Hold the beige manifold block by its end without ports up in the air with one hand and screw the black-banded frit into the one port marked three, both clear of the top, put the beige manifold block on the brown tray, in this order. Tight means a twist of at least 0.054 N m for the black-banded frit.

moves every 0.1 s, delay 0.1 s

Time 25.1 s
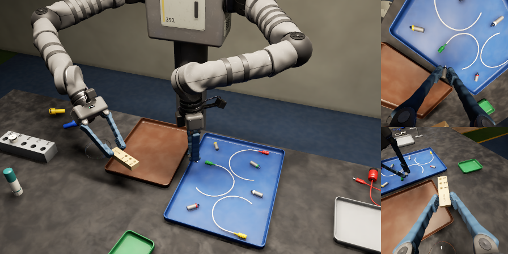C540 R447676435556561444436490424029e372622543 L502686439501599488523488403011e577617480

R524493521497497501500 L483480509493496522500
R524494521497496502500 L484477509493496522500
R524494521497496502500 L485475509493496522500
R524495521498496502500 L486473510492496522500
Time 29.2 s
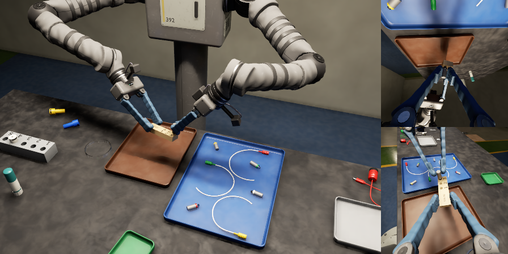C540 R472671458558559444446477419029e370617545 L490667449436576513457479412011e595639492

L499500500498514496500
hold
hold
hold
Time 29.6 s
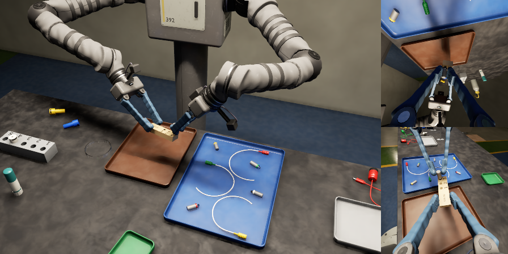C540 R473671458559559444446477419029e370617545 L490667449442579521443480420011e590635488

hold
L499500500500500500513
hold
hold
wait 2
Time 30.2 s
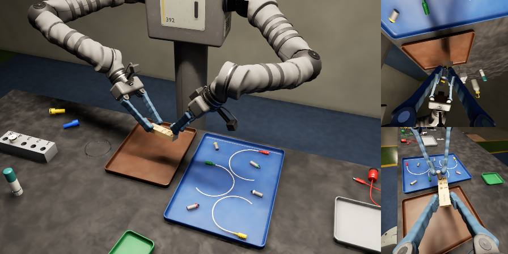C540 R472671458559559444446477419029e370617545 L489667449442579522443480421011e590635487

hold
L500500499498499499500
L500500500496499496500
L500500500493498492500
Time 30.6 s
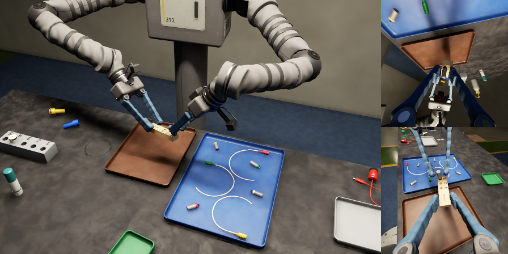C540 R473671457559559444446477419029e370617544 L489667449442579521443480420024e590635487

L499500500490497487500
L499500501488496485500
L499499501487495484500
L499499501487495483500
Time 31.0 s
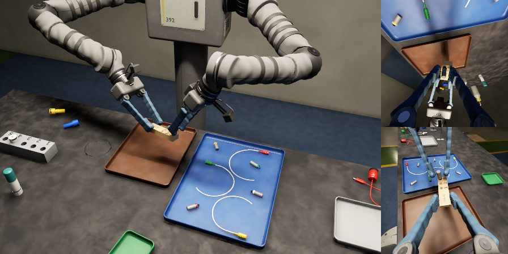C540 R473671457559559444446477419029e370617544 L489667450452587511443479421024e588631486

L499499501487495483500
L499499501487495483500
L499499501487495483500
L499499500488496485500
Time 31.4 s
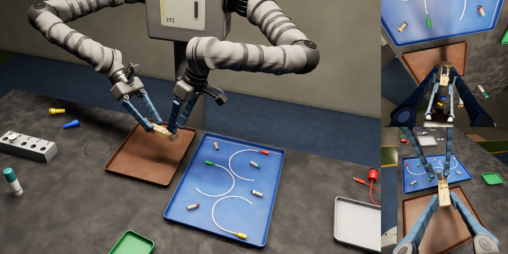C540 R473671457559559444446477419029e370617544 L489667450470595495443478421024e584624483

L499499501490497487500
L500500500494487493500
L500500501500470500500
L500500500505454507500
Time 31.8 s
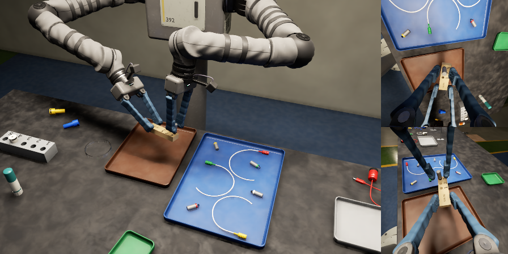C540 R473671457559559444446477419029e370617544 L488666450485597482445477420024e578618480

L500500500507445510500
L500500500508443511500
L500500500508442511500
L500501500508442512500
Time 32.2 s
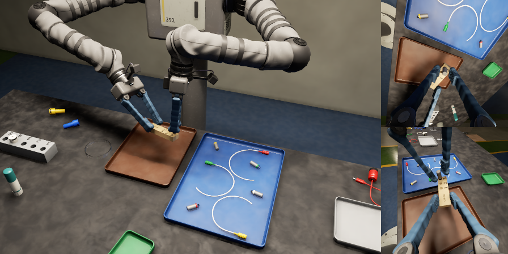C540 R473671457559559444446477419029e370617544 L488666450487597480500480402024e576622480

L500501500508442512500
L500500501506452510500
L500500500504471506500
L500500500
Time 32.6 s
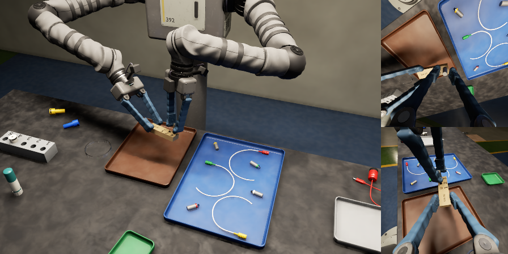C540 R473671457559559444446477419029e370617544 L488666450487597481563493423024e574629481

L500500499500497500500
hold
hold
L500501500500500500476
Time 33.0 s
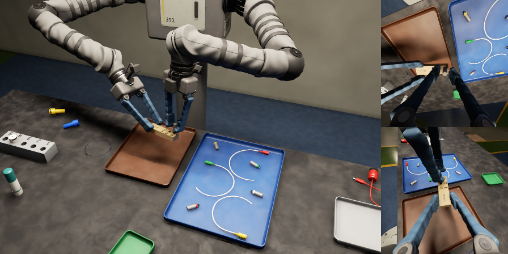C540 R473671457559559444446477419029e370617544 L488666450487597480571495430024e574629481

L500501499
hold
L500501499499504499500
L500501500496523495500
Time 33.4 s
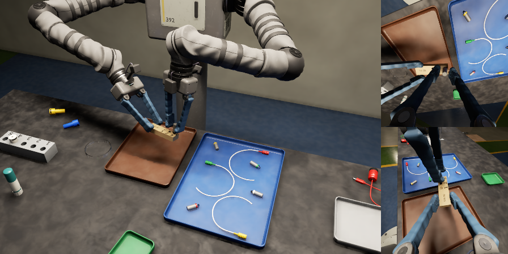C540 R473671457559559444446477419029e370617544 L488667450487597480571495430024e574630481

L500500500494544491500
L501500500492560488500
L501500500491566486500
L501500500491568486500
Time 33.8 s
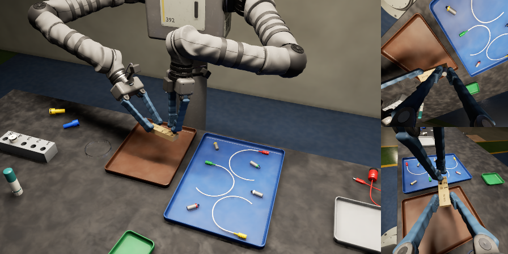C540 R473671457559559444446477419029e370617545 L488667450487597480537486408011e575626480

L500500500491569485500
L500500500491569486500
L500500500490569486500
L500500500490569486500
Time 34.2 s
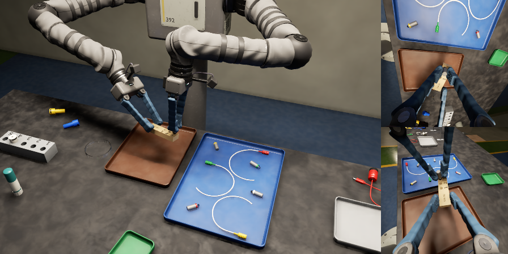C540 R473671457559559444446477419029e370617544 L488667450488597480457477413011e577618480

L500500500490569486500
L500500499491569486500
L501500499491568486500
L500500499491568486500
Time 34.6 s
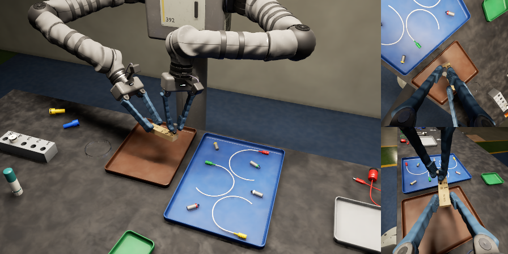C540 R473671457558559444446477419029e370617545 L488667450488597480405483475011e578610480

L500500499491569486500
L500500500491569486500
L500500500491569486500
L500500500490569486500
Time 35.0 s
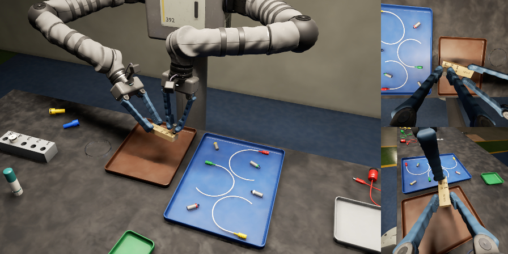C540 R472671457558559444445477419029e370617545 L488667450488597480415500553011e578604480

L499500500490569486500
L499500500491569486500
L499500500491569486500
L499500500491569486500
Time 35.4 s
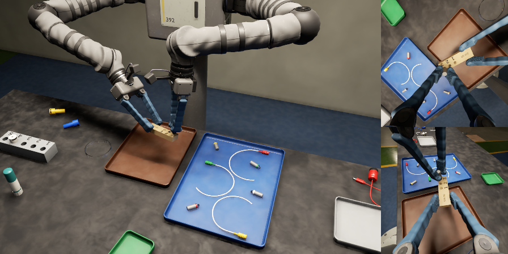C540 R472671457559559444446477419029e370617545 L489667450487597480472516595011e578598481

L500500500491569486500
L499500500491569486500
L499500500491569485500
L499500500491569486500
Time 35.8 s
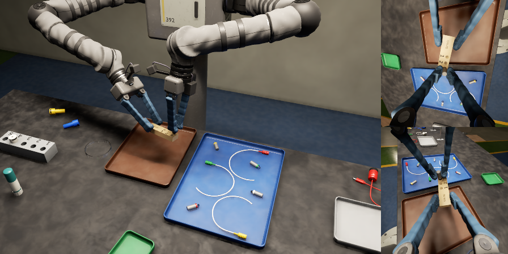C540 R473671458559559444446477419029e370617545 L489667450487597480552524582011e578593481

L499500501490569486500
L500500501491569486500
L500500501491569486500
L500500500491569486500
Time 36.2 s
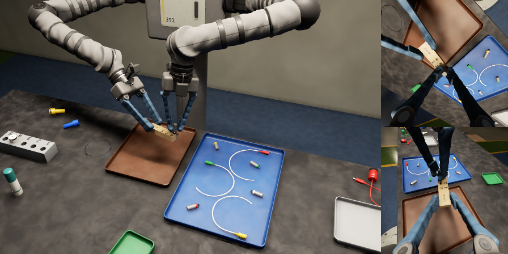C540 R473672458559559444446477419029e370617545 L489667450487597480599514505011e577588482

L500500500491565486500
L500500500494546490500
hold
L500501500499508498500
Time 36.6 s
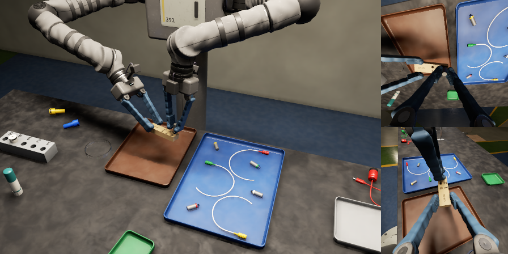C540 R473671458559559444446477419029e370617544 L488667450487597480580498441011e576584483

hold
hold
hold
L500500500500500500511
hold
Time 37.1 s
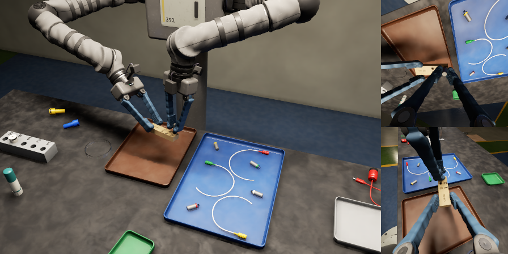C540 R473672458559559444446477419029e370617544 L488667450487597480572495431011e575584483

hold
hold
L500500500
hold
L500500500501488502500
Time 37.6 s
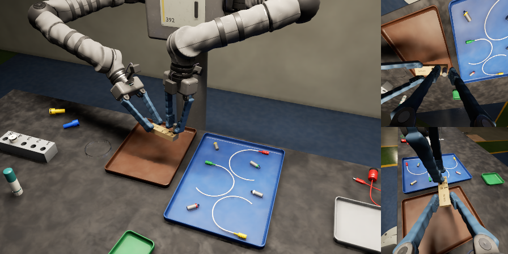C540 R473671457559559444446477419029e370617544 L488667450487597480572495431022e575584483

L500500500504466507500
L500500500507446511500
L500500500509435513500
L500500500509432514500
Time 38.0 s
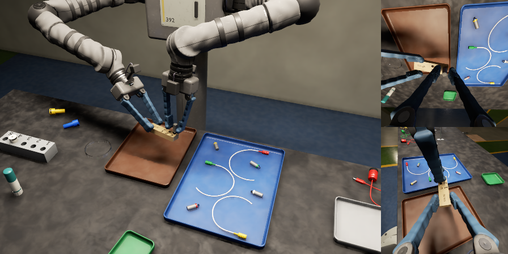C540 R473671457559559444446477419029e370617544 L488667450487597480590502456022e576586483

L500500500509432514500
L500500500508432514500
L500500500509432514500
L500500500509431514500
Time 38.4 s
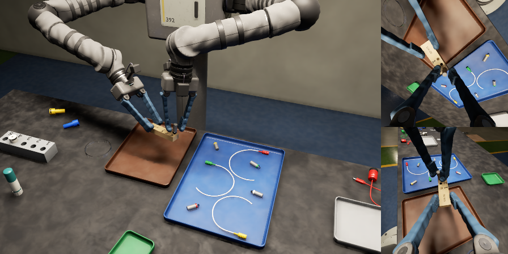C540 R473671457559559444446477419029e370617544 L488667450488597480592519534022e577590482

L500500500509431515500
L500500500508431514500
L500500500508432514500
L500501500508432514500
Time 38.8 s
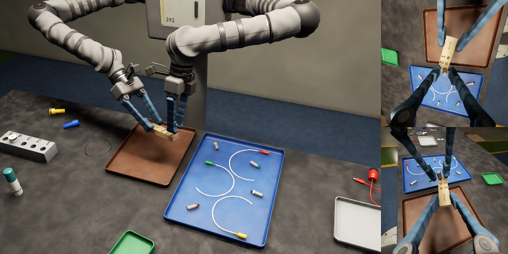C540 R473671457559559444446477419029e370617544 L488667450488597480534523591022e577595481

L500500500509432515500
L500500500509431515500
L500500500509431514500
L500500500509431514500
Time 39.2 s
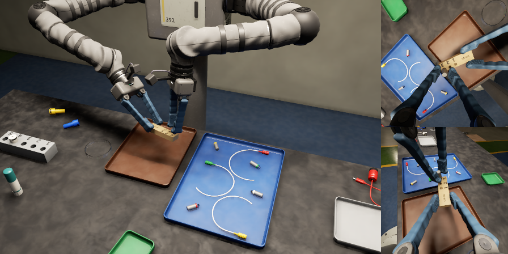C540 R473671457559559444446477419029e370617544 L488667450487597480455512588022e578600480

L500501500509432514500
L500501500509432514500
L500500500509431514500
L500500500509431514500
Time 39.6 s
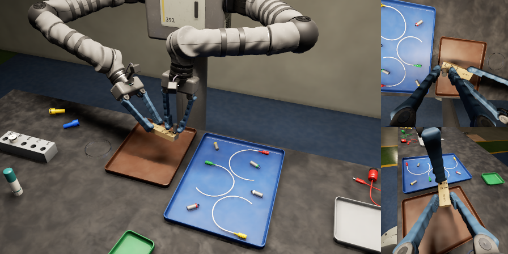C540 R473671457559559444446477419029e370617544 L488667450487597480404493528022e579606480

L500500500509431514500
L500501500509432514500
L500500500509432514500
L500500500509432514500e495524500
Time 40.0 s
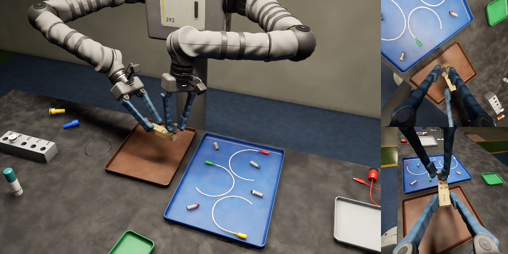C540 R473671457559559444446477419029e370617544 L488667450487597480412480458022e578613480

L500500500509431514500
L500501500509431514500
L500500500509431513500
L500500500509432513500
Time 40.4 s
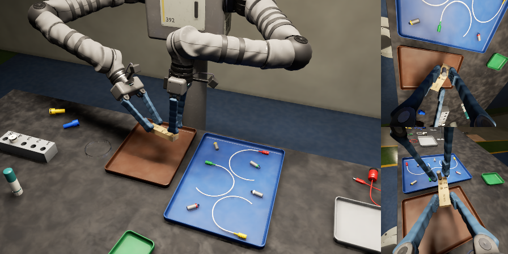C540 R473671457559559444446477419029e370617544 L488667450487597480484478404022e577621480

L500500500509432514500
L500501500507444512500
L500500501504465507500
hold
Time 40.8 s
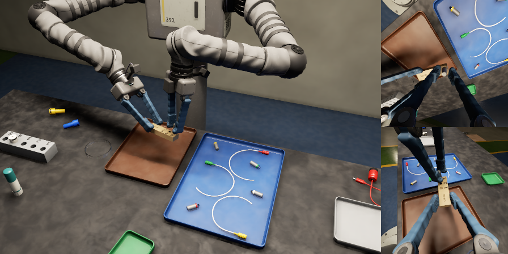C540 R473671457559559444446477419029e370617544 L489667450487597480559491420022e575628481

L500500500
hold
hold
L500500500500500500478
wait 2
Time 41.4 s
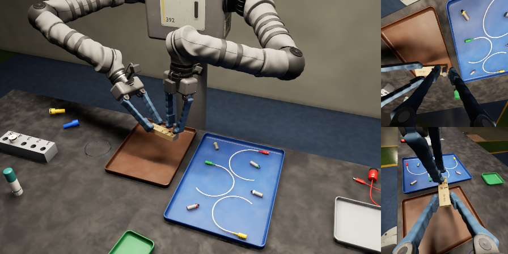C540 R473671457559559444446477419029e370617544 L488667450488597480569494428022e574629481

hold
hold
hold
L500500500499512498500
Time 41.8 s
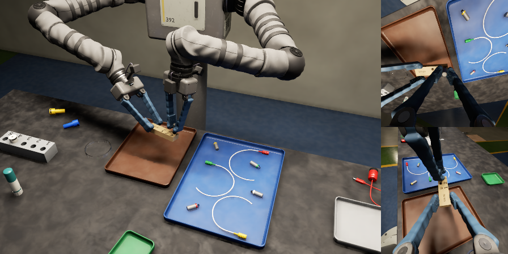C540 R473671458559559444446477419029e370617545 L488667450488597480569494428011e574629481

L500500500496534493500
L500500500493554489500
L500500500491565487500
L500500500491568486500
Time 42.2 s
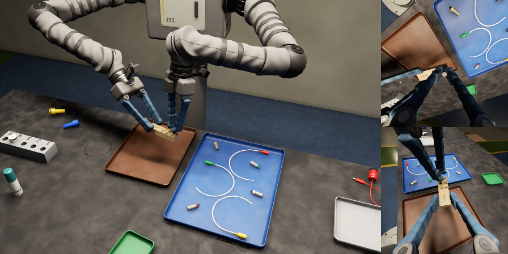C540 R473671457559559444446477419029e370617544 L488667450488597480552489415011e575626481

L500500500491568486500
L500500500491568485500
L500500500491568486500
L500500500491569486500
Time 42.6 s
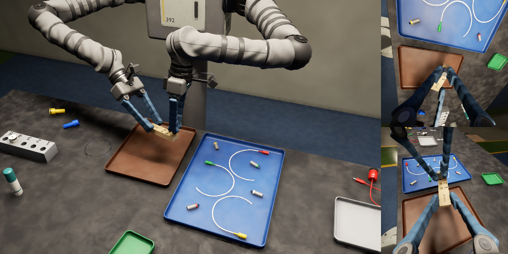C540 R473671457559559444446477419029e370617544 L488667450487597480464477410011e577618480

L500500500491569486500
L500500500490569486500
L500500500490569486500
L500500499491569486500
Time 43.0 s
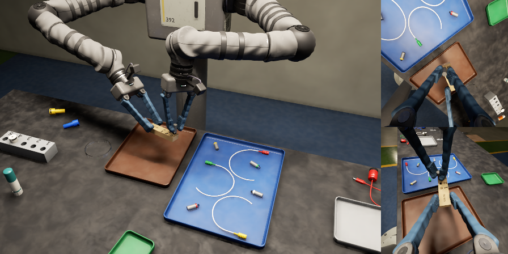C540 R473671457559559444446477419029e370617545 L488667450488597480407482468011e578611480

L500500499491569486500
L500500499491569486500
L500500500491569486500
L500500500491569486500
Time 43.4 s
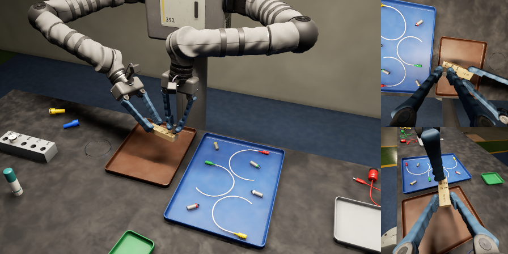C540 R473671457558559444446477419029e370617545 L488667450488597480412498547011e578604480

L500500500491569486500
L500500500491569486500
L499500500491569486500
L499500500491568486500
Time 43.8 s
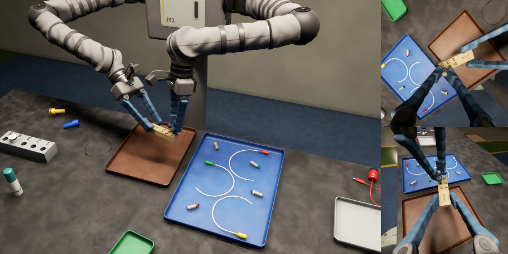C540 R473671457559559444446477419029e370617545 L489667450487597480465514593011e578599480

L499500500491568486500
L500500500490569486500
L500500500491569486500
L499500500491569486500
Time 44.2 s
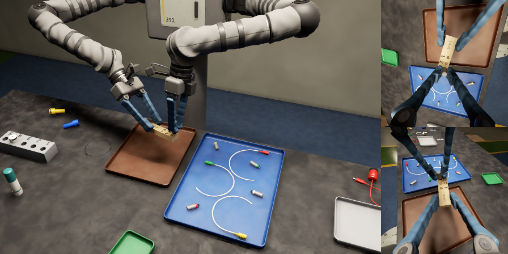C540 R473671457559559444446477419029e370617545 L489667450488597480554523581011e577593481

L499500500491569486500
L499500500491569486500
L500500500491569486500
L500500500491569486500
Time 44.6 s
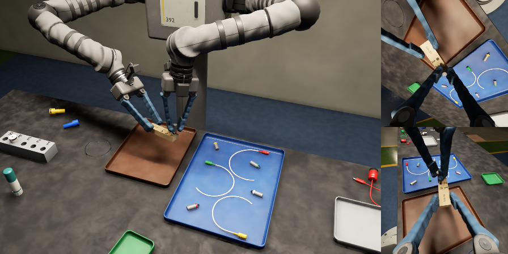C540 R473671458559559444446477419029e370617545 L488667450487597480598515513011e576589482

L500501500491569486500
L500501500492557488500
L500500500495535492500
hold
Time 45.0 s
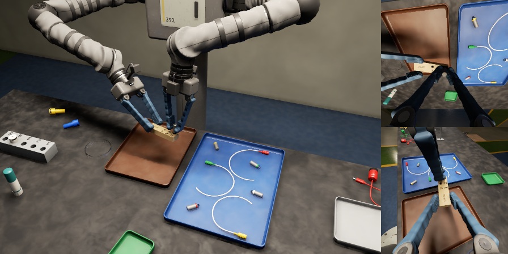C540 R473671457559559444446477419029e370617544 L488668450487597480584500445011e575585483

L500500500499504499500
hold
hold
L500500500500500500511
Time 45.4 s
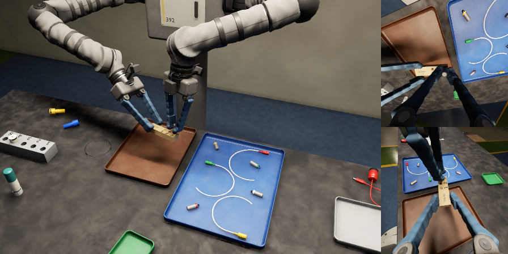C540 R473671458559559444446477419029e370617544 L488668450487597480570494429011e575584483

hold
hold
hold
L500500500500496501500
L500500500503477505500
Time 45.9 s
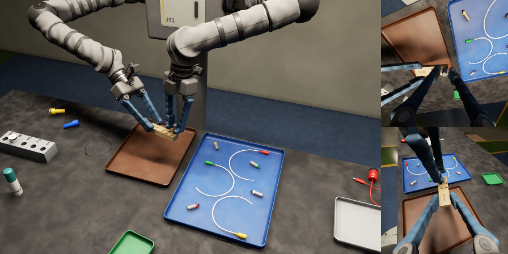C540 R473671457559559444446477419029e370617544 L488668450487597480570494429022e575584483

L500500500506456509500
L500500500508439512500
L500501500509433514500
L500500500509431514500
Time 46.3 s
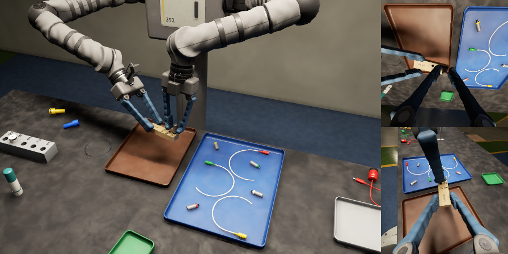C540 R473671457559559444446477419029e370617544 L488668450488597480592504462022e576586482

L500500500509431514500
L500500500509431514500
L500500500508431514500
L501501500508431515500
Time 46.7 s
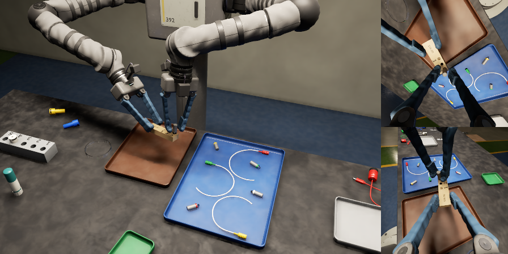C540 R473671457559559444446477419029e370617544 L488667450488597480589520542022e576590482

L500500500508431515500
L500500500509431515500
L499500500509432514500
L500500500509432514500
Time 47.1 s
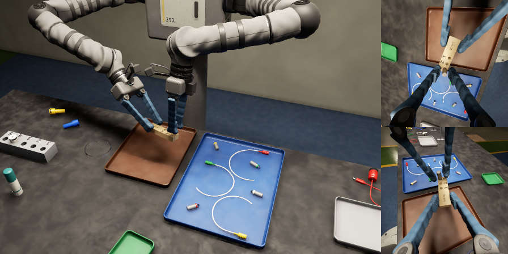C540 R473671457559559444446477419029e370617544 L488668450487597479536524590022e578595481

L500501500509431514500
L500500500509431514500
L500500500509431514500
L500500500509431514500
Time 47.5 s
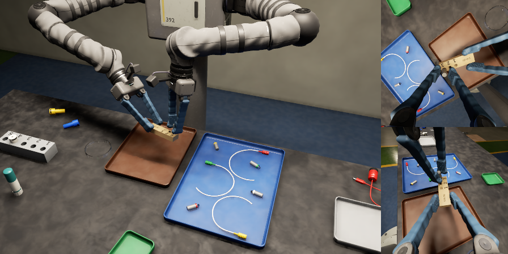C540 R473671457559559444446477419029e370617544 L488668450488597480447511584022e578601480

L500500500508431514500
L500500500508431514500
L500500500508431514500
L500500500509431514500
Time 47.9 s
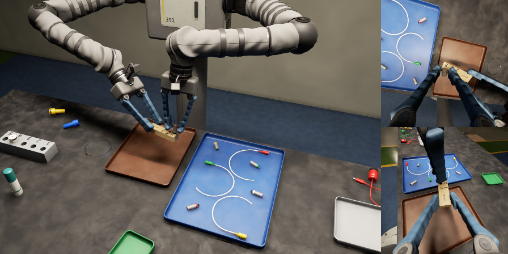C540 R473671457559559444446477419029e370617544 L488668450488597480402492519022e578607480

L500501500509431515500
L500501500509431514500
L500501500509431514500
L500500500509431514500
